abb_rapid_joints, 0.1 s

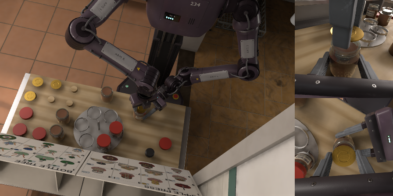R joints 88 26 -112 106 -68 -8 -43, 397 -77 995, 0 0 -100, -53 85 0, 49. L joints 22 30 -97 94 41 -15 -146, 394 -72 927, 72 -61 -34, -65 -76 0, 57. Torso joints 903. Base. Camera 953 -112 2227, -44 4 -90, -17 98 13
T_ROB_R: MoveAbsJ [88.0,25.8,-112.1,106.1,-68.1,-8.1,-42.8], vmax, fine, tool0;
T_ROB_R: g_MoveTo 49.4;
T_ROB_L: MoveAbsJ [22.1,29.8,-96.5,93.9,40.6,-14.7,-145.6], vmax, fine, tool0;
T_ROB_L: g_MoveTo 57.3;
Set_torso [903.1];
Set_base [0.0,0.0,0.0];

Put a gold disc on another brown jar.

T_ROB_R: MoveAbsJ [87.7,25.6,-112.2,105.8,-67.9,-8.4,-42.9], vmax, fine, tool0;
T_ROB_R: g_MoveTo 35.9;
T_ROB_L: g_MoveTo 43.8;
Set_base [0.1,-0.1,0.0];
